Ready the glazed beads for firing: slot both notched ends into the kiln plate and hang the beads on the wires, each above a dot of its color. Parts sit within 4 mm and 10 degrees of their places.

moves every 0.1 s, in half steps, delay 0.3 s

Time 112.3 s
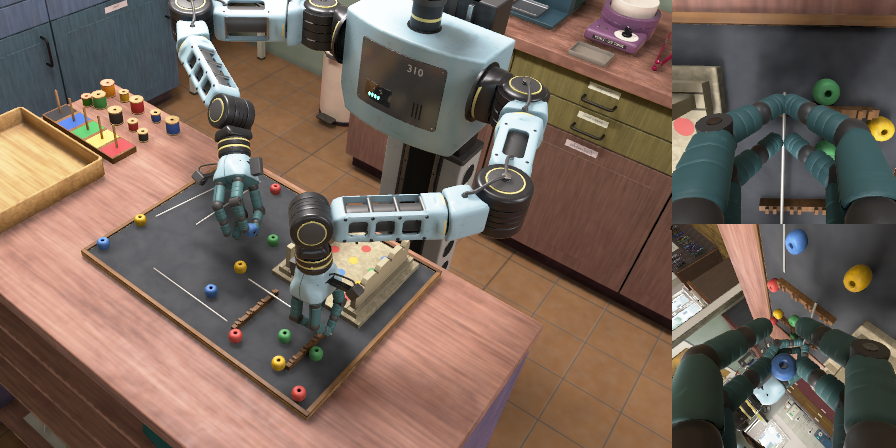C542 R470707474515556418543570556016t518484631i519516631m481516631r481483631e435665589 L508727436513599491440501420000t519505630i519496630m481492631r481508631e576668457

hold
hold
Lm500505498
Lt500501500i500501500m500503499r500498499
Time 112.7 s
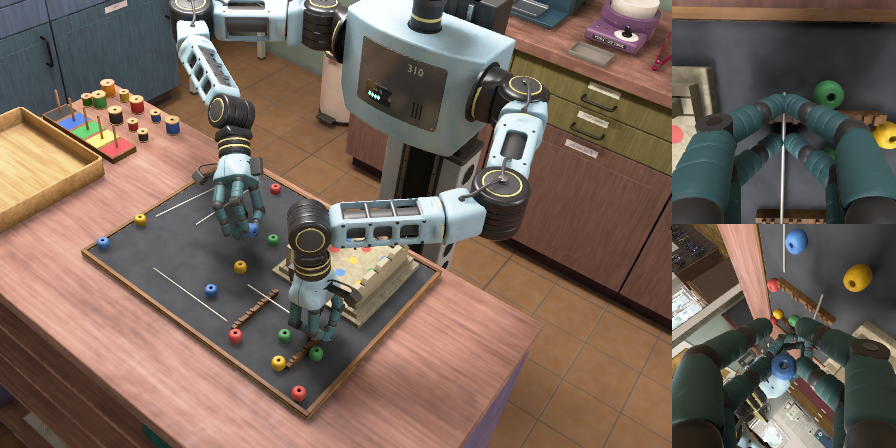C542 R470707474515556418543570556016t518484631i519516631m481516631r481483631e435665589 L507729436513599490440500420000t519505630i519496630m481492631r481508631e575669457

Lt500505501i500495501m500498500r500503500
Lt500508501i500491501m500495500r500506500
Rr500515495 L502492501t500508501i500491501m500494501
L502486501
L502476501499500502500t500502500i500497500m500498500
L504470501498500507500
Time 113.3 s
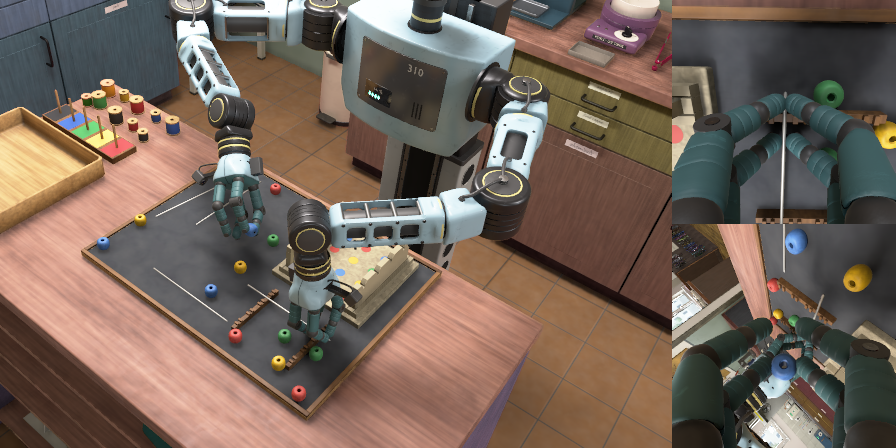C542 R470707474515556418543570556016t518484631i519516631m481516631r481483631e435665589 L507729436513599490440500420001t519509631i519492631m481490631r481510631e575669457

Rr500515494 L504470501498500513500
L506476500499502519500
L506486500498502521500
L506494500499502519500
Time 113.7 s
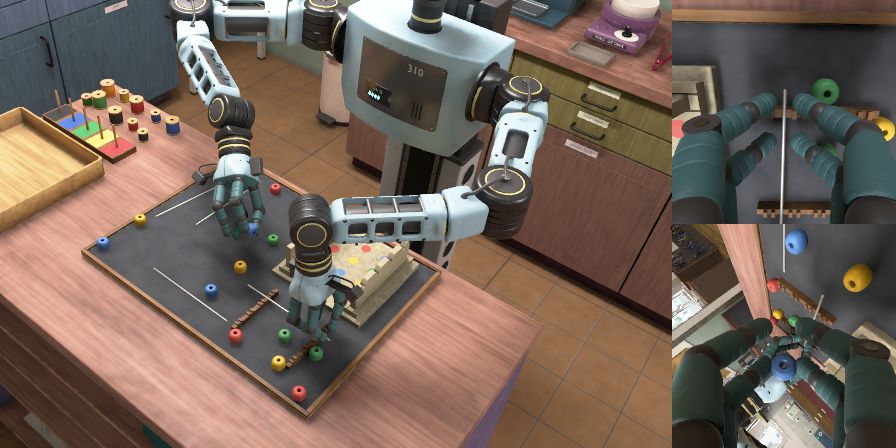C542 R470707474515556418543570556016t518484631i519516631m481516631r481483631e435665589 L507725436511599490440498420012t519514631i519486631m481486631r481514631e578667456

L506500500500502513500
L504502501500500506500
hold
hold
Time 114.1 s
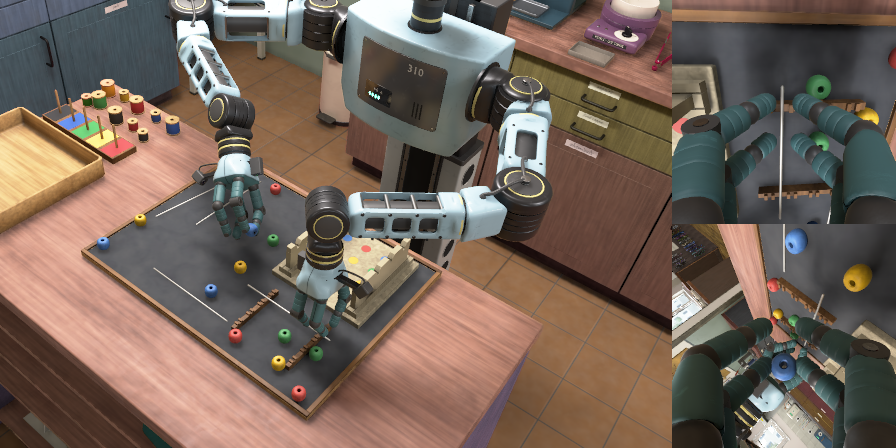C542 R470707474515556418543570556016t518484631i519516631m481516631r481483631e435665589 L508723436501599489439491421012t519514631i519486631m481486631r481514631e583667454

hold
L501502502499500502500
L501508502495502504500
L501518504492502507500
L501524504492502507500
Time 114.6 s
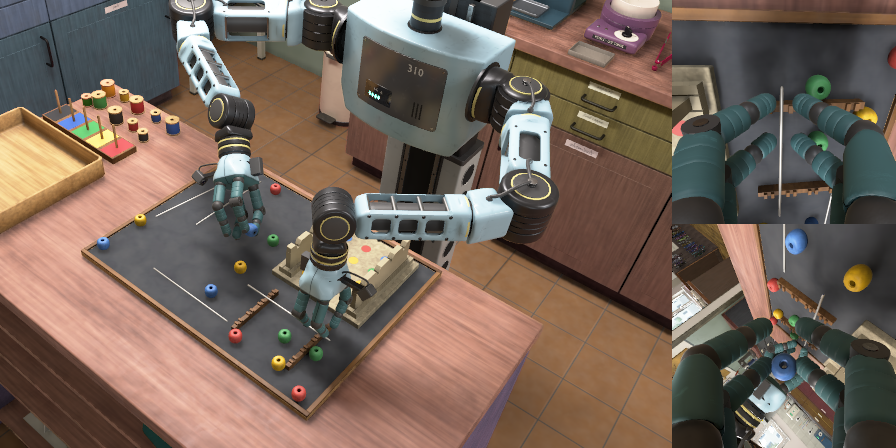C542 R470707474515556418543570556016t518484631i519516631m481516631r481483631e435665589 L508724436498599489440490421012t519514631i519486631m481486631r481514631e585668454

Rr500515493 L501526504493502506500
L501524502
L502518501
L502512501498500501500
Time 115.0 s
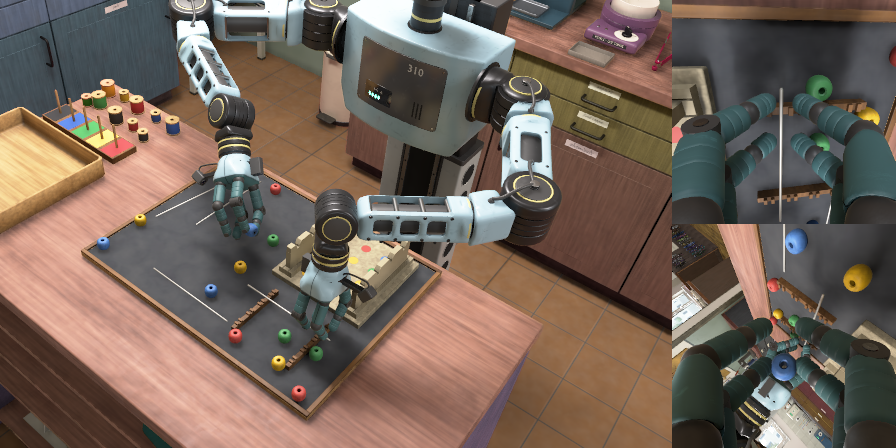C542 R470707474515556418543570556016t518484631i519516631m481516631r481483631e435665589 L508727436495599485439484422012t519514631i519486631m481486631r481514631e587669454

Rr500515494
hold
hold
Lt500495500i500505500m500504500r500496500
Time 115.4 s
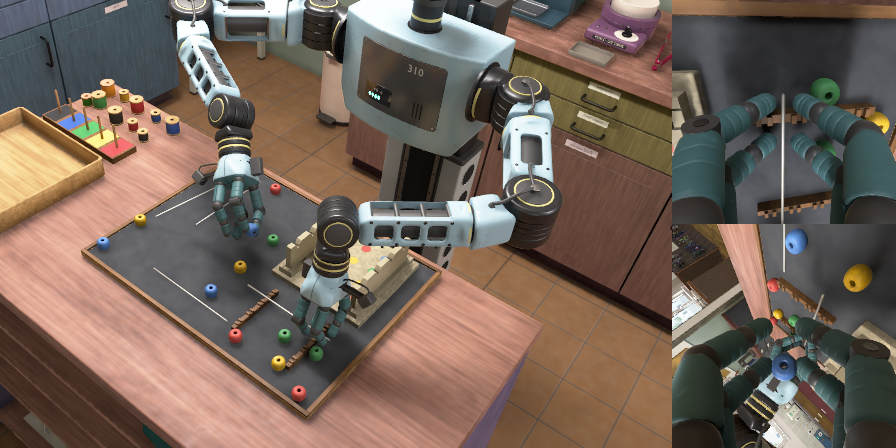C542 R470707474515556418543570556016t518484631i519516631m481516631r481484631e435665589 L508730436494598483439483422012t519514631i519486631m481486631r481514631e588670454

hold
Lt500495500m500504500
Lt500495500i500505500m500504500r500496500
Rr500515495 Lt500495500i500505500m500504500r500496500
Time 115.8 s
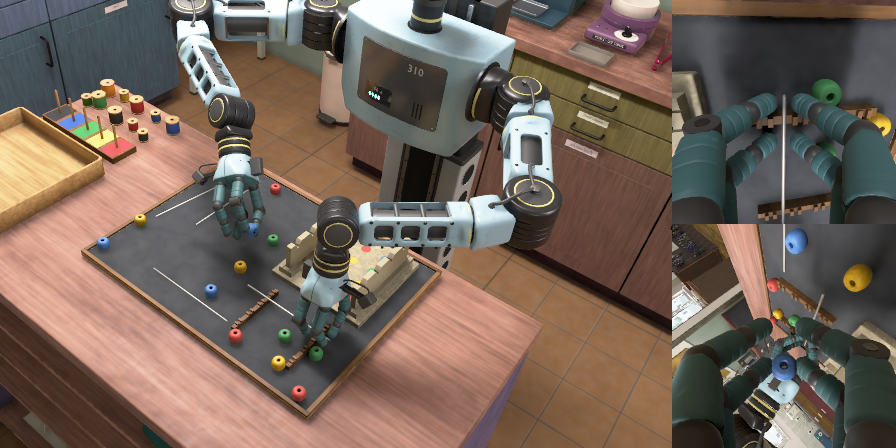C542 R470707474515556418543570556016t518484631i519516631m481516631r481484631e435665589 L508730436494598483439483423008t519512631i519488631m481488631r481512631e588670454

Lt500499499i500502500m500505500
Lt500498499i500503499m500502500r500499500
Lt500495497i500507496m500506497r500494497
hold
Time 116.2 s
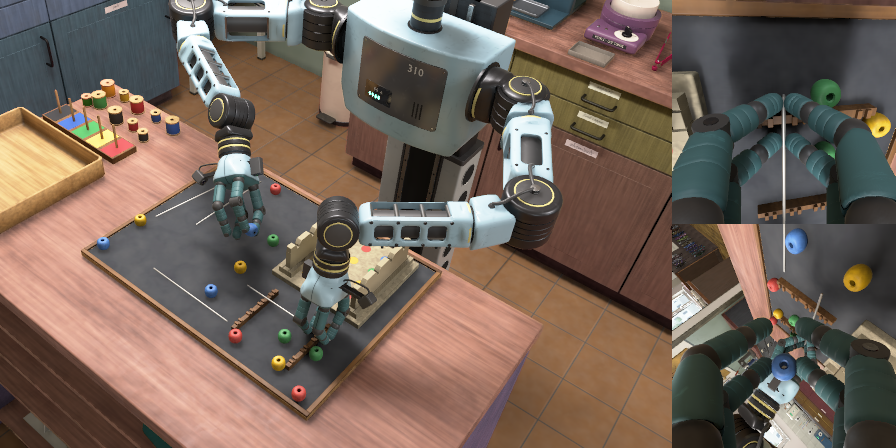C542 R470707474515556418543570556016t518484631i519516631m481516631r481483631e435665589 L508730436494598483439483423000t519507632i519492632m481491631r481509631e588670454

L501496502t500495498i500506497
L501492502r500495498
L502484501t500496499
L506474505502500499500
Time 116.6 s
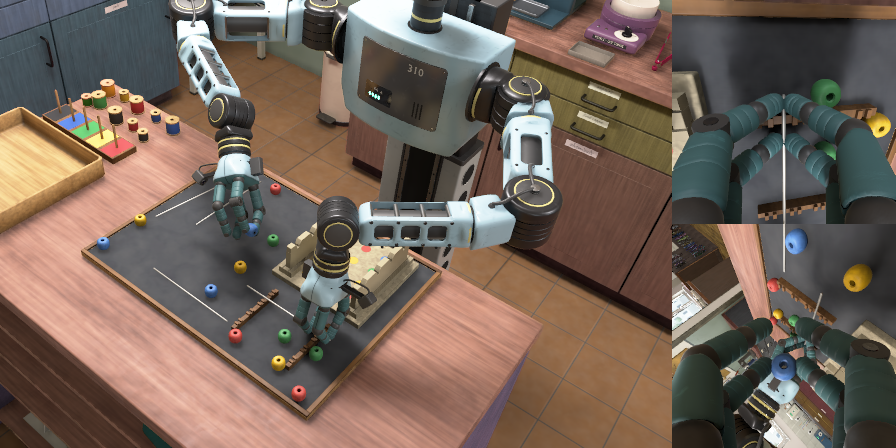C542 R470707474515556418543570556016t518484631i519516631m481516631r481483631e435665589 L508730436494598483439483423000t519507631i519492631m481492631r481508631e588670454

L509460508504500499500
L514448511507500496500
Rr500516494 L519436515508500493500e499470498
L522428519510500491500e501466498
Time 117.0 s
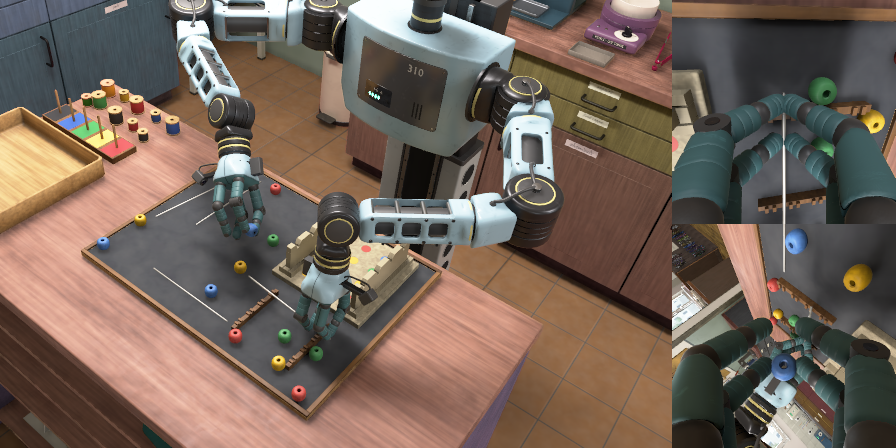C542 R470707474515556418543570556016t518484631i519516631m481516631r481483631e435665589 L508726437494598484439483422000t519505630i519495630m481492631r481508631e588669454

L525422522512498490500e500466500
L528422523514498490500e498466501
L527428521512498490500
L524438518510500491500
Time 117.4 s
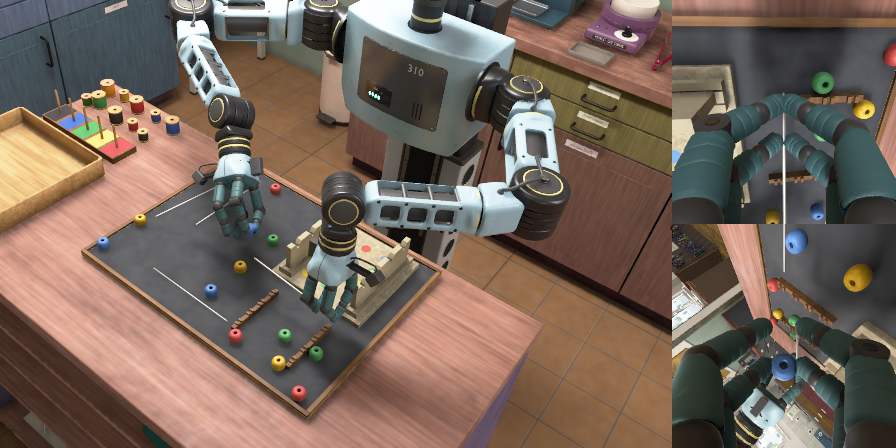C542 R470707474515556418543570556016t518484631i519516631m481516631r481483631e435665589 L512715440498599489439490422000t519505630i519495630m481492631r481508631e589664453

L519452513508500493500
L514466511
L508480506
hold
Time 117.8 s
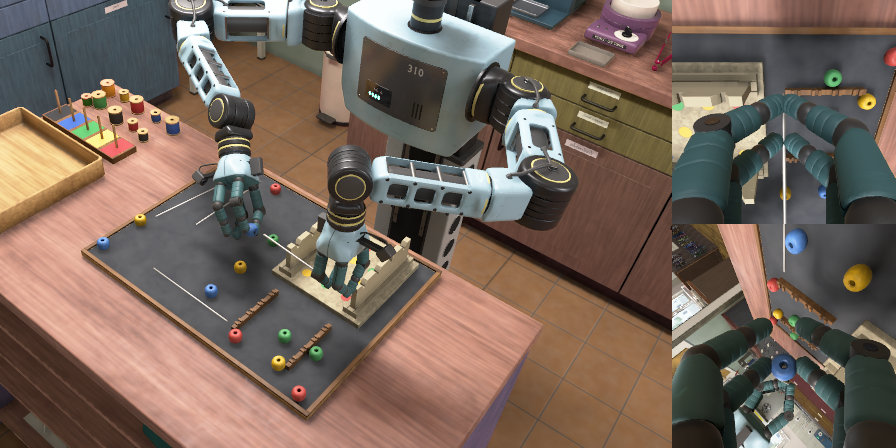C542 R470707474515556418543570556016t518484631i519516631m481516631r481483631e435665589 L515705442502600494439497421000t519505630i519495630m481492631r481508631e590660454

L502496501501500498500
hold
hold
hold
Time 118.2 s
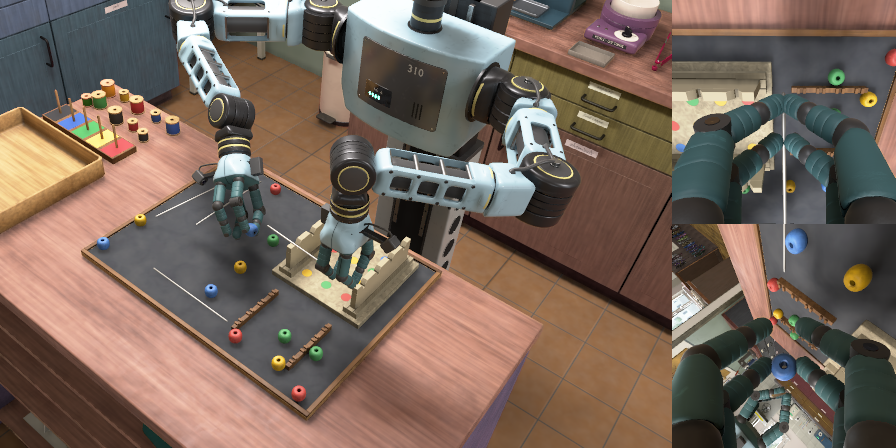C542 R470707474515556418543570556016t518484631i519516631m481516631r481483631e435665589 L516702443504600496439499421000t519505630i519495630m481492631r481508631e590658454

L498510499
L490524495498500499500
L481548487494500495500
L473566481493502492500
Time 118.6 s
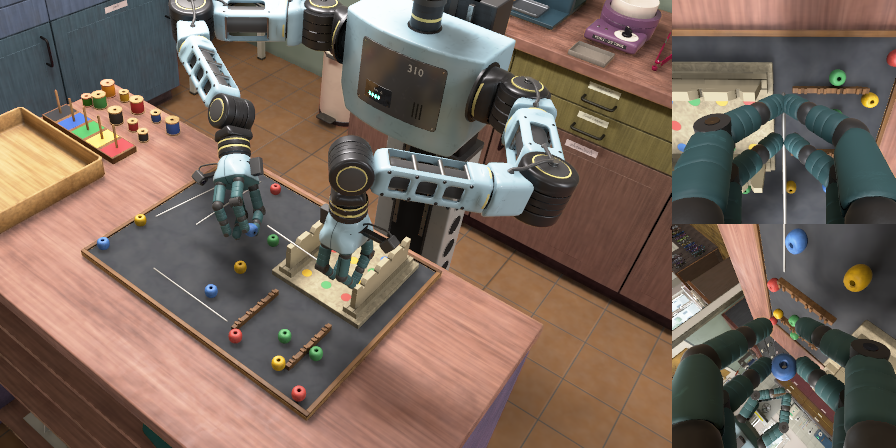C542 R470707474515556418543570556016t518484631i519516631m481516631r481483631e435665589 L516702443505600497439500421000t519505630i519495630m481492631r481508631e589658454

L468584476491502490500
L465592475491502490500
L471590479491502492500
L478578483492502494500
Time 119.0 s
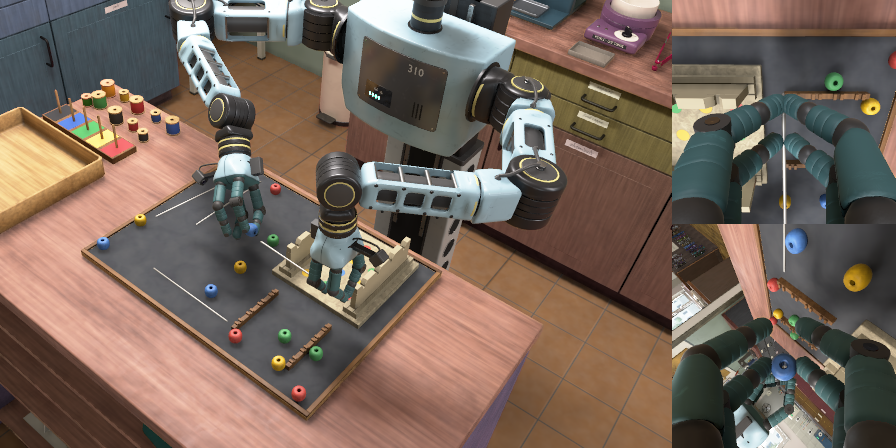C542 R470707474515556418543570556016t518484631i519516631m481516631r481483631e435665589 L512712440509599494438501421000t519505630i519495630m481492631r481508631e583662454

L489560491495502497500
L494540495
L500524500
L502514501
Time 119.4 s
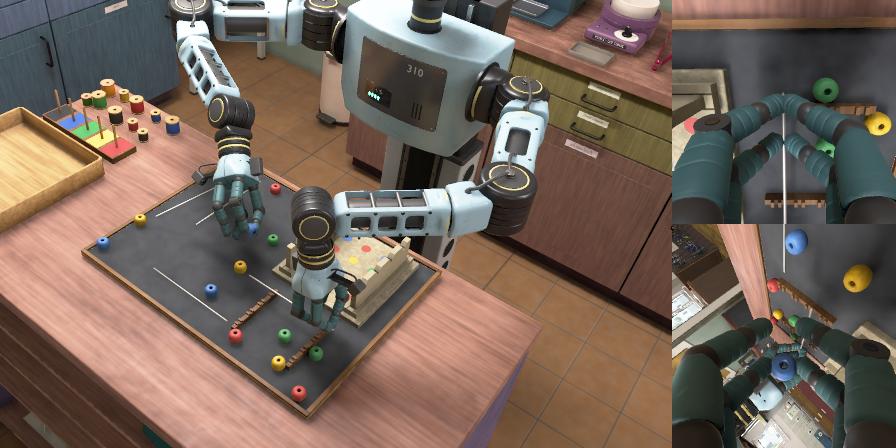C542 R470707474515556418543570556016t518484631i519516631m481516631r481483631e435665589 L508726437513599490438501422000t519505630i519495630m481492631r481508631e576667456

hold
hold
hold
L501498502
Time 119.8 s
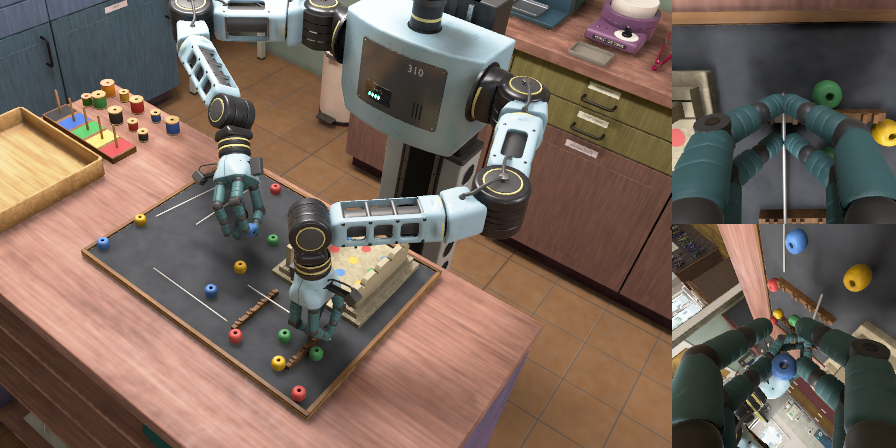C542 R470707474515556418543570556016t518484631i519516631m481516631r481483631e435665589 L508729436513599490437500422000t519505630i519495630m481492631r481508631e576668456

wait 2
Lt500499499i500503499m500504498r500496498
L502498501500502500500t500503500i500498500m500500499r500500499
Lt500508500i500493501m500495500r500504500
Lt500509501i500491501m500494500r500506500
L502492501r500505501
L502486501500498500500i500496501
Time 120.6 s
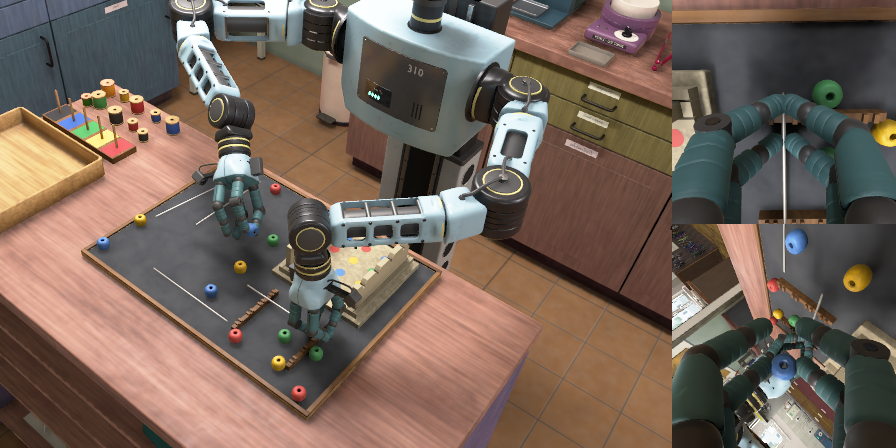C542 R470707474515556418543570556016t518484631i519516631m481516631r481483631e435665589 L507729436513599489437500422000t519505630i519495630m481492631r481508631e576668457

L502476501499498502500
L502470501500498506500
L504470501500498513500
L506476500499498519500
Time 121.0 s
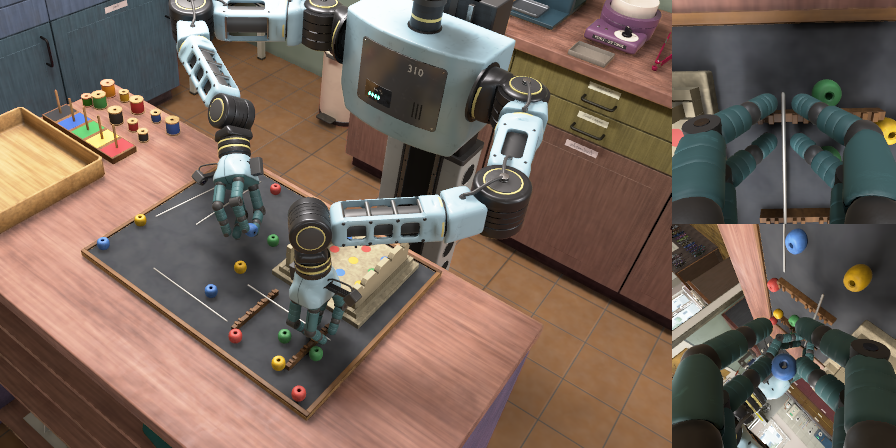C542 R470707474515556418543570556016t518484631i519516631m481516631r481483631e435665589 L508728436513599490437500422011t519514631i519487631m481486631r481514631e576668456

L506486500498498521500
L506496500498498521500
hold
hold
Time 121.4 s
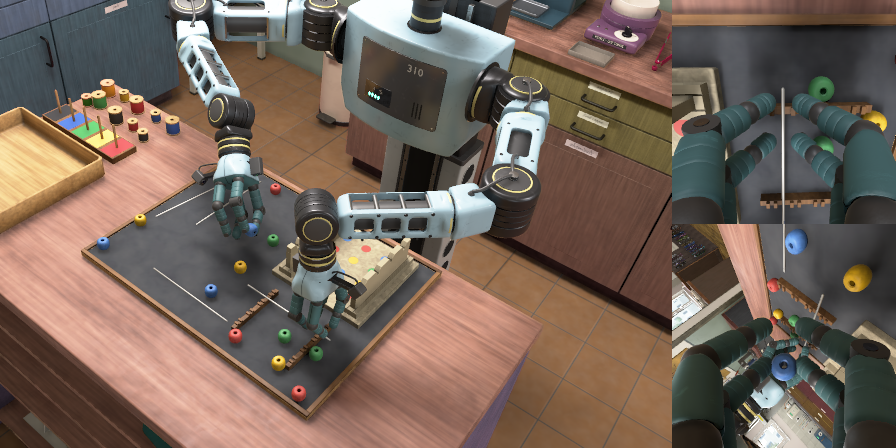C542 R470707474515556418543570556016t518484631i519516631m481516631r481483631e435665589 L508724436506599489438495422012t519514631i519486631m481486631r481514631e581666455

Rr500517494
hold
hold
hold
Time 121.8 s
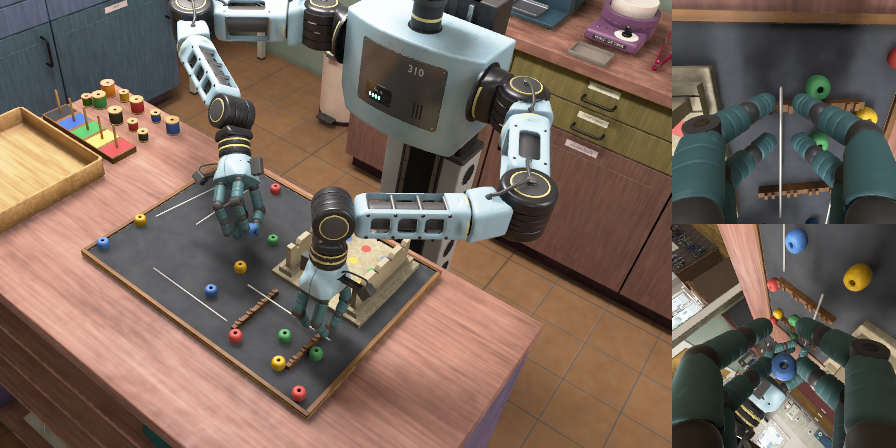C542 R470707474515556418543570556016t518484631i519516631m481516631r481484631e435665589 L508724436498599488439490421012t519514631i519486631m481486631r481514631e585667454

L503504503
Rr500516493 L501510504
L501518504
L499522502
L501524502501502502500
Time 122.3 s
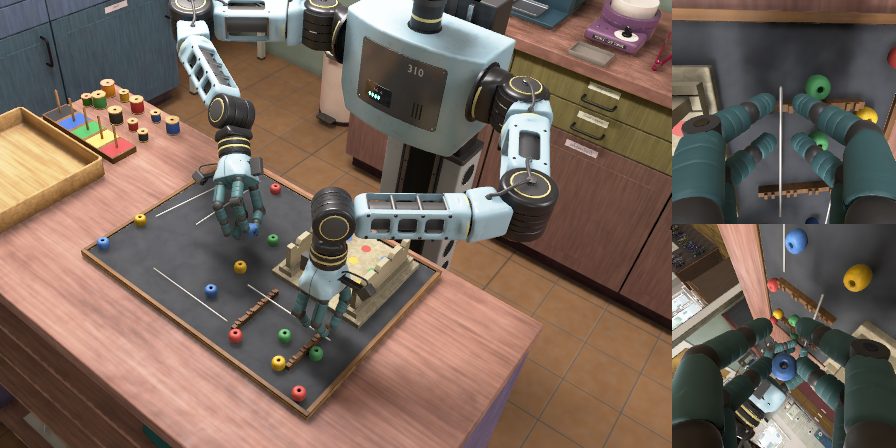C542 R470707474515556418543570556016t518484631i519516631m481517631r481484631e435665589 L508724436498599488439490421012t519514631i519486631m481486631r481514631e585667454

Rm500484494 L501522502
L502518501
L502512501
hold
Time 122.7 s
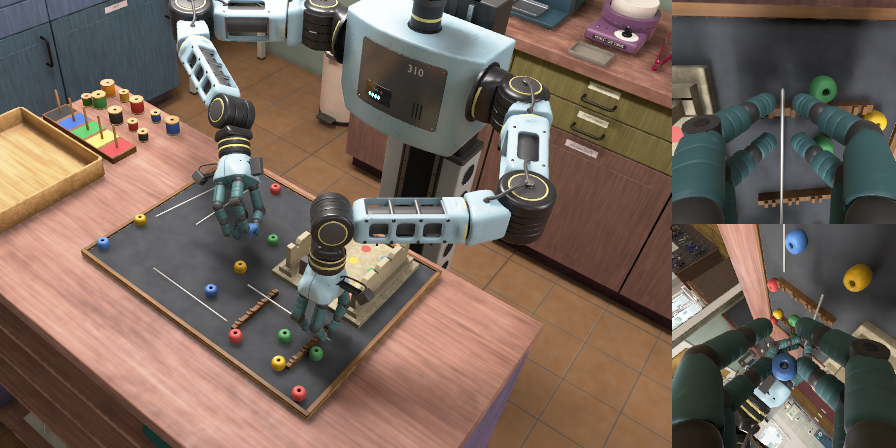C542 R470707474515556418543570556016t518484631i519516631m481517631r481484631e435665589 L508727437498599489439490421012t519514631i519486631m481486631r481514631e585669454

hold
hold
hold
Lt500495500i500506500m500504500r500495500
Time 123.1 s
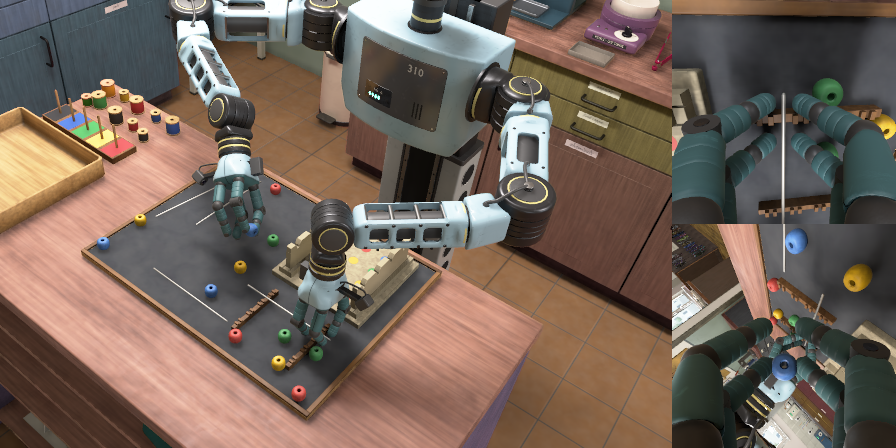C542 R470707474515556418543570556016t518484631i519516631m481517631r481484631e435665589 L508730436497599489439489422012t519514631i519486631m481486631r481514631e585670454

hold
Lt500495500i500506500m500504500r500494500
Lt500495500i500506500m500504500r500494500
Lt500495500m500504500r500494500
Lt500500499i500501500m500504501r500499500
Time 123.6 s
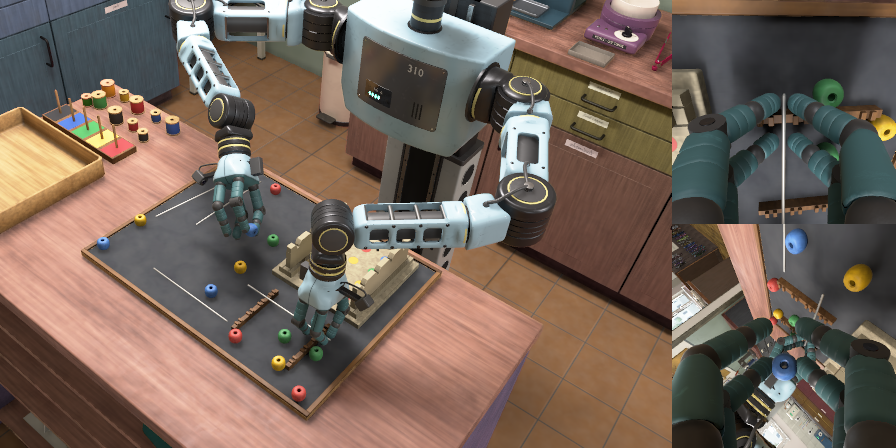C542 R470707474515556418543570556016t518484631i519516631m481517631r481484631e435665589 L508730437497599489439489422002t519509631i519491631m481489631r481510631e585670454

Lt500497499i500505498m500503499r500496498
Rr500515494 Lt500495498i500509496m500506497r500492496
Lr500492496
Rm500483494 L502496501
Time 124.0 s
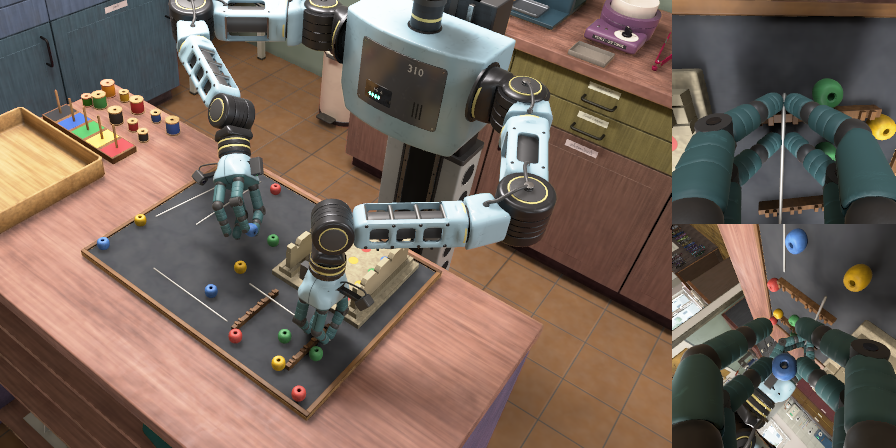C542 R470707474515556418543570556016t518484631i519516631m481517631r481484631e435665589 L508730437497599489439489422000t519508631i519492632m481491632r481508632e585670454

L502490501t500496498
L503480503r500494497
Rm500483493r500515493 L506468507501500498500i500503498m500506497r500493497
L511454509i500504498m500505498
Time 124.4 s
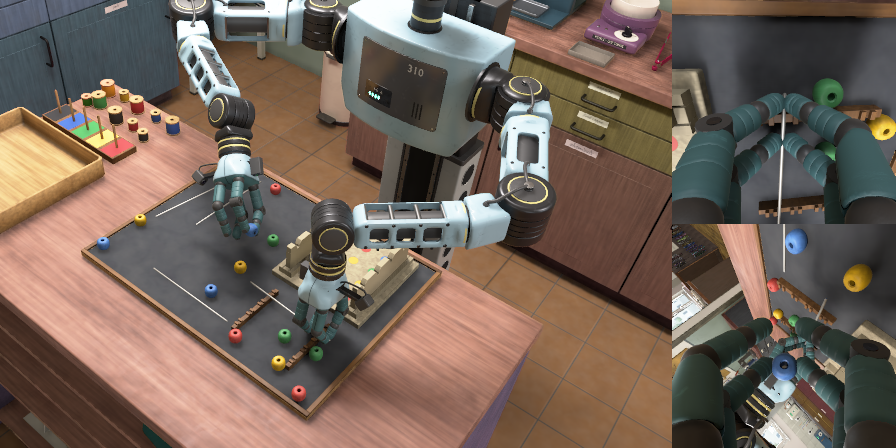C542 R470707474515556418543570556016t518484631i519516631m481517631r481484631e435665589 L508730437497599489439489422000t519507631i519494631m481491631r481507631e585670454

L517440514503498497500
L522430517505498496500
Rr500515494 L525424522508500493500r500494497
L527420521508500493500
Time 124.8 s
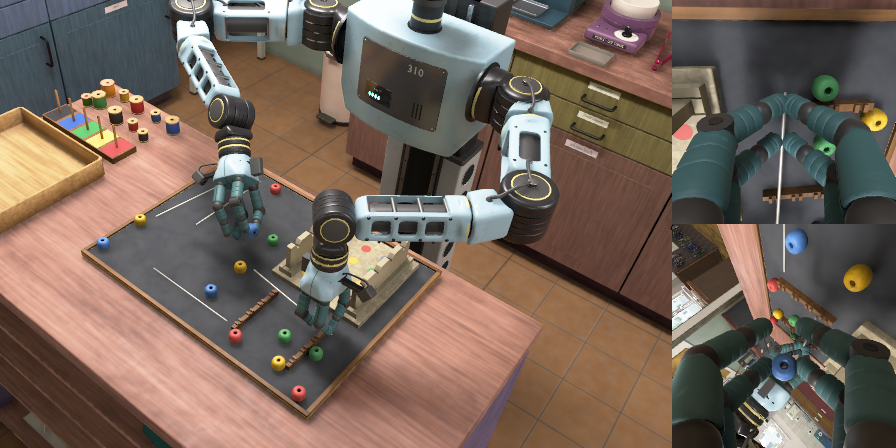C542 R470707474515556418543570556016t518484631i519516631m481516631r481484631e435665589 L509723438499599489439491421000t519505630i519496630m481491631r481506631e586667454

L527424521508500493500
L525432520507500494500
L520446517507500496500i500505498
L515460514505500496500
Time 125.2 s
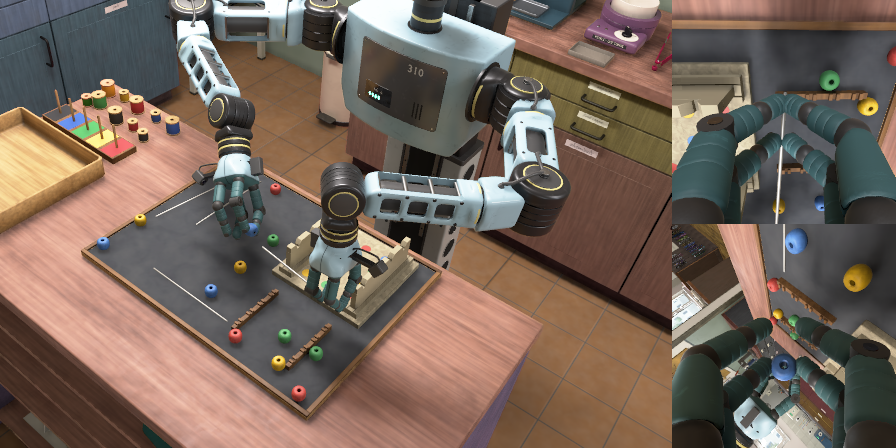C542 R470707474515556418543570556016t518484631i519516631m481516631r481483631e435665589 L513710441502600494439496421000t519506630i519496630m481492631r481504630e588662454

L511474509
hold
hold
hold
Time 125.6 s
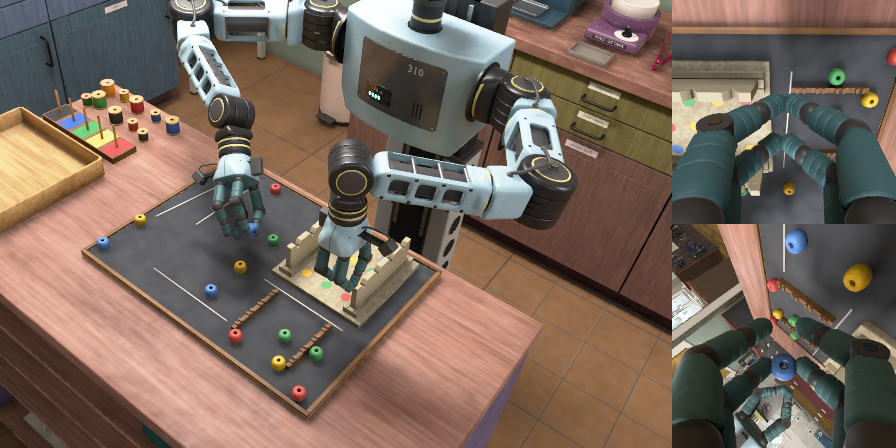C542 R470707474515556418543570556016t518484631i519516631m481516631r481483631e435665589 L516702443504600497439499421000t519507631i519495631m481492631r481505630e589659454

Rr500515495 Lt500497499i500505498m500503498r500497499
hold
Lt500498499i500504498
Lm500503499
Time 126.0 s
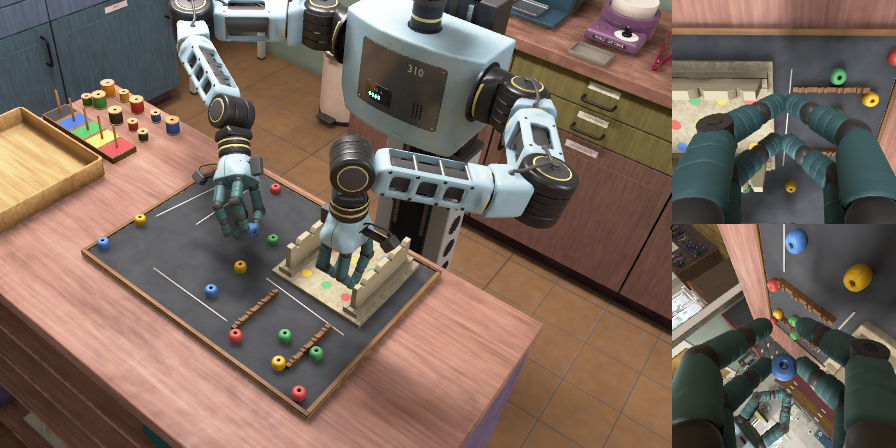C542 R470707474515556418543570556016t518484631i519516631m481516631r481483631e435665589 L516702444504600497439500421000t519507631i519495631m481492631r481505630e589659454

Rr500516494
R499500502499498504500
R497502503499494511500m500484493
R488504503500488521500
R482506503501480531500
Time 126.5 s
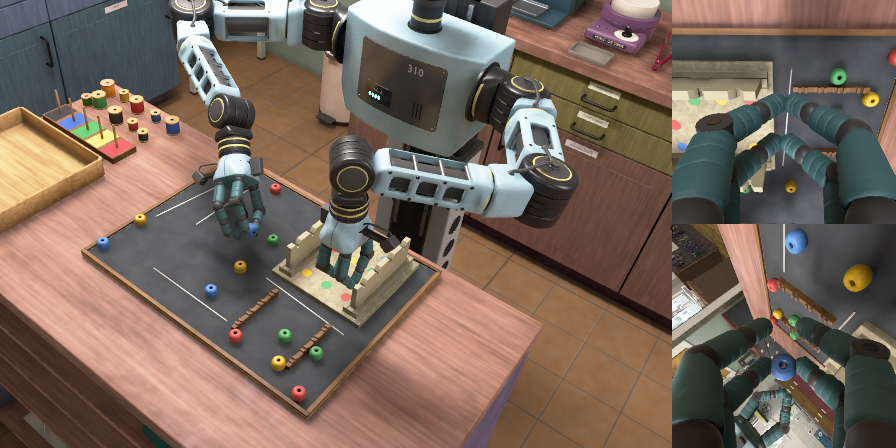C542 R470707474515556418543571556016t518484631i519516631m481516631r481483631e435665589 L516702444504600497439500421000t519507631i519494631m481491630r481505630e589659454

R476510505500474544500m500485494e501474496 Li500503498
R472512504499468552500r500517494
R470514505500464558500 Lt500498499
R470514505501464560500
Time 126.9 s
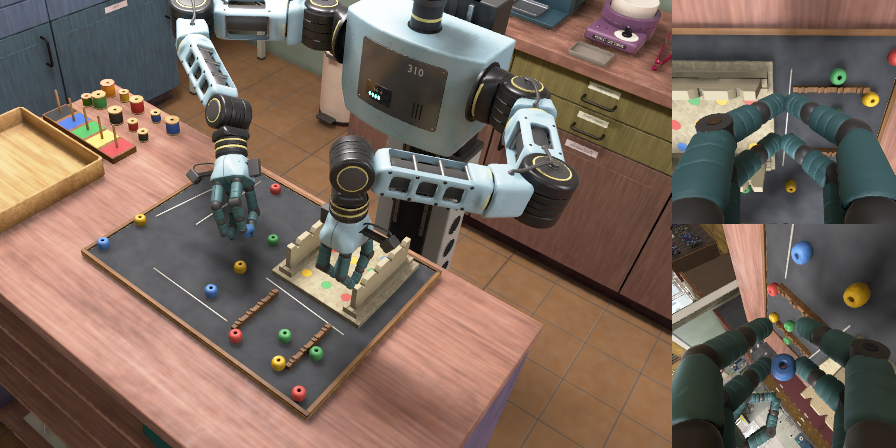C542 R468708474514558420526576560016t518484631i519516631m481516631r481483631e435663589 L516702444504600497439500421000t519507631i519494631m481491631r481505630e589659454

R472514504501464560500
R474514505499464561500
R474516505499464561500 Lm500504499
R474514505500464563500r500517493
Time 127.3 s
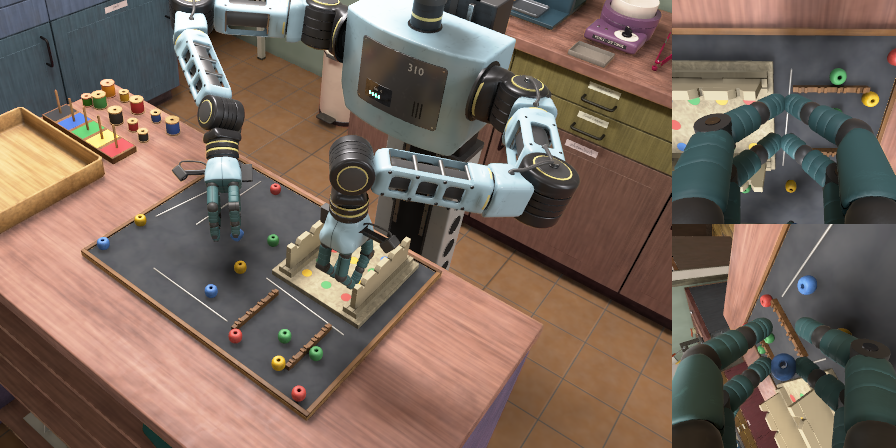C542 R462711475510562422486578561016t518484631i519516631m481516631r481483631e435659589 L516702444504600497439500421000t519507631i519494630m481491631r481505630e589659454

R475516507502464562500e504480491
R477516507501464560500
R479516506501464560500
R479518508501464560500m500486495
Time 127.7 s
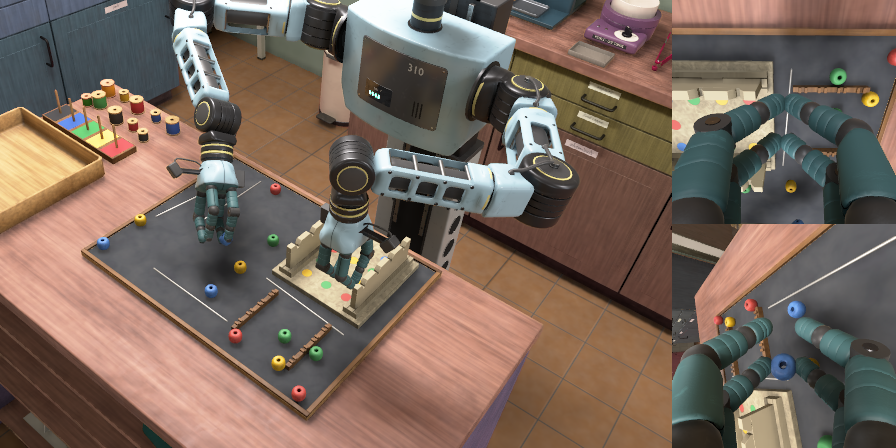C542 R458714475504564423452569555016t518484631i519516631m481516631r481483631e435657588 L516702444504600497439500421000t519507631i519494630m481492631r481505630e589659454

R479518508501462560500
R480520510501462560500
R482522509500464558500r500517493e498512501
R484524509500466556500e497522503
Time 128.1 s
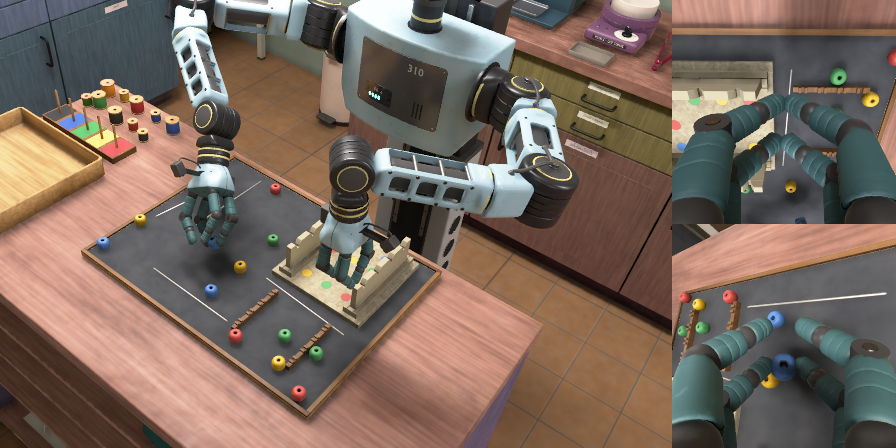C542 R454717476497565424418542539016t518484631i519516631m481516631r481483631e436654587 L516702444504600497439500421000t519507631i519494630m481492631r481505630e589659454

R486528508500472548500e497532503
R490530507499476540500r500517493e497530503
R493530506500484527500
R497528503m500485494
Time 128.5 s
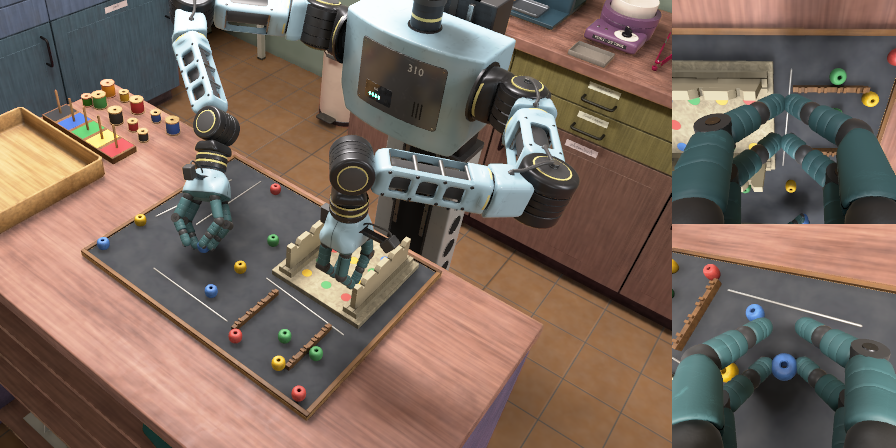C542 R450721477492563423403512520016t518484631i519516631m481517631r481484631e435657588 L516702444504600497439500421000t519507631i519494630m481492631r481505630e589659454

R499524502
R501516502
R502508501e499516502
Re499512502
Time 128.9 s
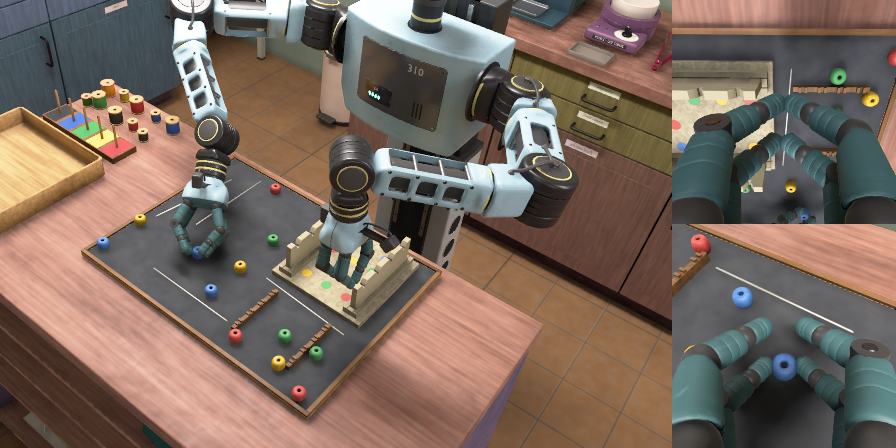C542 R449726478490562422401500513016t518484631i519516631m481517631r481484631e435661588 L516702444504600497439500421000t519507631i519494630m481492631r481505630e589659454

hold
hold
R501500502
hold
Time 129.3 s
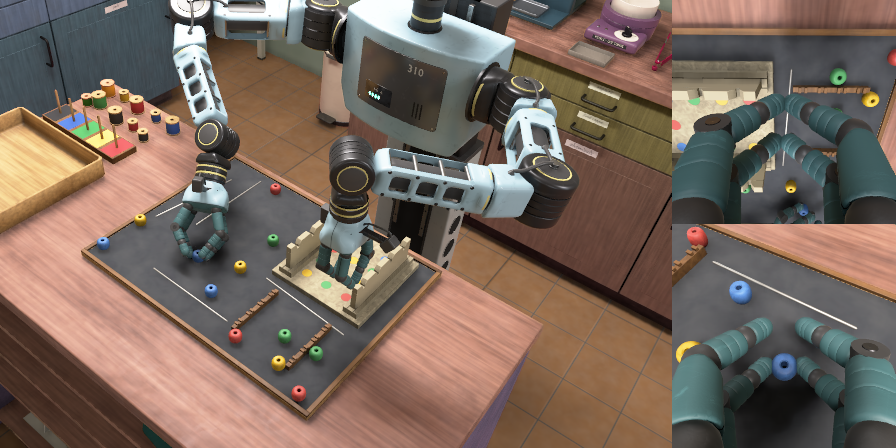C542 R449727478490562422401500513016t518484631i519516631m481517631r481484631e435663588 L516702444504600497439500421000t519507631i519494630m481492631r481505630e589659454

Rt500493500i500507500m500492495r500510495 L504500499t500499499
Rt500492500i500508500m500495496r500508495 L510502491t500502499i500499499m500501499r500500499
Rm500496496r500506496 L519506480t500506500i500494500m500497499r500506500
Rm500496497r500504497 L532512461501500502500t500508501i500491501m500495500r500509501
R502498501m500497498r500502498 L546516445t500506501m500495501
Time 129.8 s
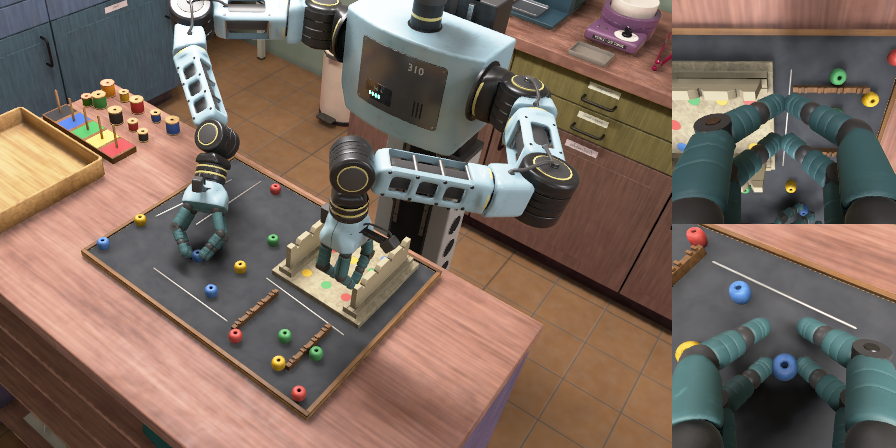C542 R449728478490562422401500513022t518480631i519519631m481517631r481484631e435663588 L516702443504600497439500421000t519507630i519494630m481492631r481505630e590659454

R502492501m500498499r500501499 L561522424503500503500
R502484501m500499499r500500499 L572526410503500503500
R502474501m500500499r500499500 L579530402503500503500m500499500
R502468501m500501500r500498500 L579532402501500504500t500499500
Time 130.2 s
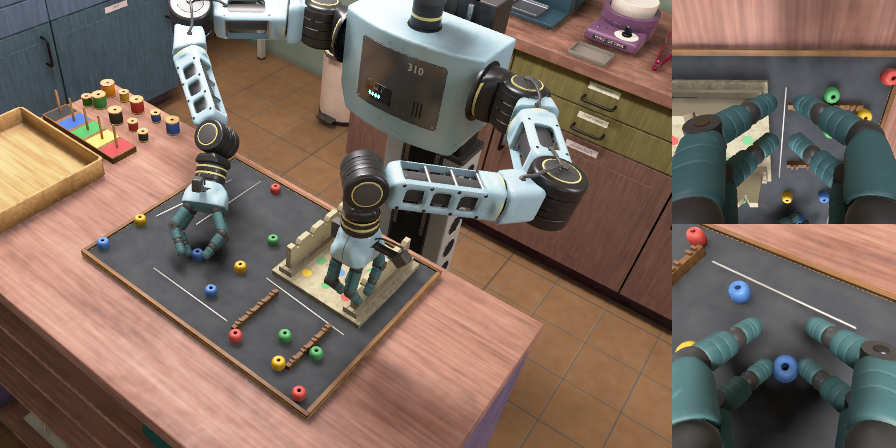C542 R449727478490562422401500513032t518476631i519524631m481519629r481483629e435663589 L523705435503600498439500421013t519515631i519486631m481487631r481513631e596660453

R502470501m500502501r500497501 L572528412i500501500
R501476502m500503502r500496502 L562522426501500502500
R501484502m500504502r500495502 L546516445
Rm500504502 L532510461
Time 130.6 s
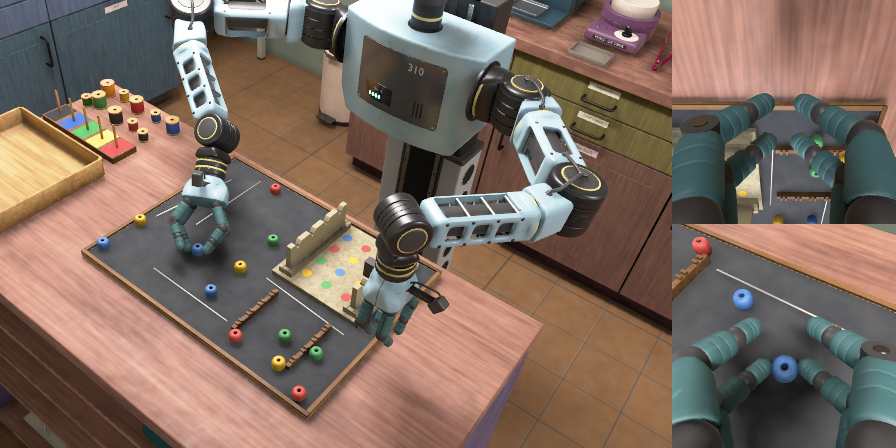C542 R449723478490562422401500513032t518476631i519524631m481520629r481481629e435661589 L536710418501600500439500421013t519515631i519485631m481486631r481514631e603663453

Rr500497501 L517506480
L508502493
hold
hold
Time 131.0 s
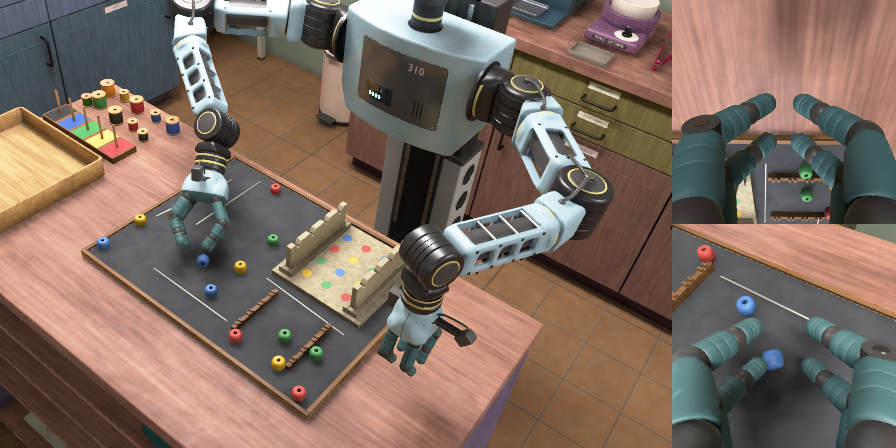C542 R449721478490562422401500513032t518476631i519524631m481524631r481477631e435660590 L542712410500600500439501421012t519514631i519486631m481486631r481514631e605664454

hold
hold
hold
L499498502501500502500
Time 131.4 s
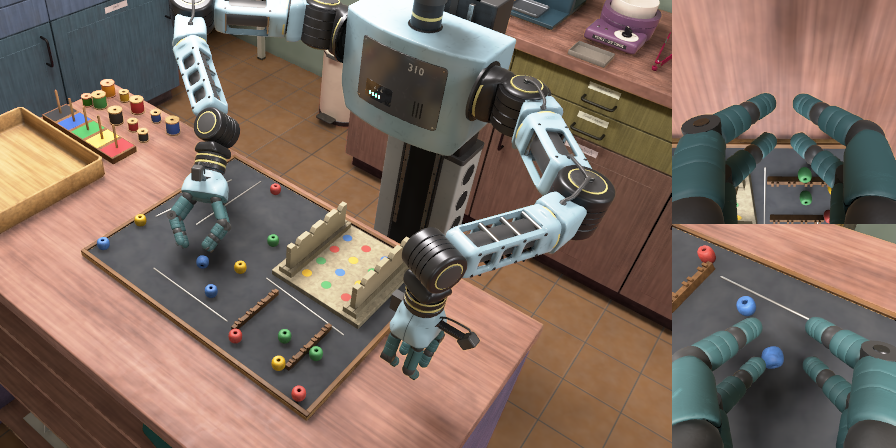C542 R449721478490562422401500513032t518476631i519524631m481524631r481476631e435660590 L542713410501600500439500421012t519514631i519486631m481486631r481514631e605664454

hold
hold
hold
hold
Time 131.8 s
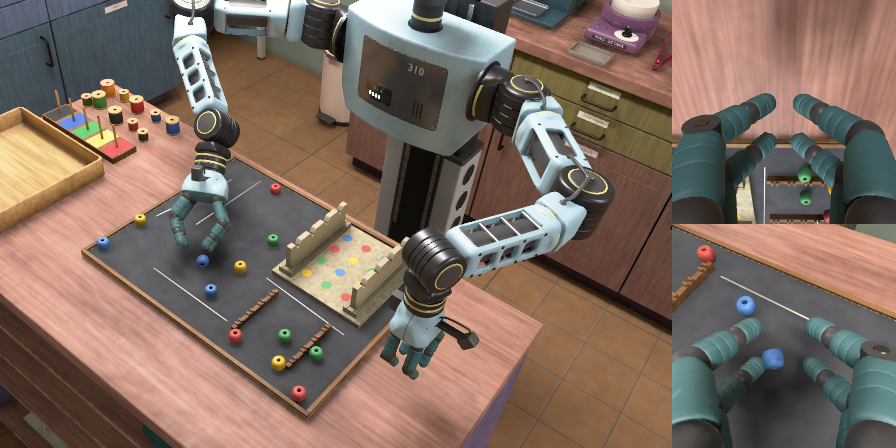C542 R449721478490562422401500513032t518476631i519524631m481524631r481476631e435660590 L542713410500600500439500421012t519514631i519486631m481486631r481514631e605664454

Rt500497501i500503501m500503501r500497501
Rt500486503i500514503m500514503r500486503
Rt500475503i500528503m500528503r500471503
Rt500468500i500535500m500535500r500465500
